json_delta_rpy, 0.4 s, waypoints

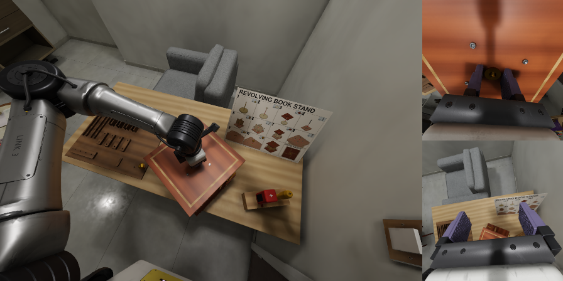R 647 30 726, 64 0 -77, 0 -100 0, 94. L 370 129 283, 0 0 -100, -64 -77 0, 37. Base. Head 17 63. Camera 220 19 767, 43 13 -89, 30 -95 0

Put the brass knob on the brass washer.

{"left": {"position": {"x": -5.3, "y": 18.3, "z": 78.8}, "rotation": {"roll": -0.1, "pitch": 0.4, "yaw": 25.5}, "grip": 0.49}}
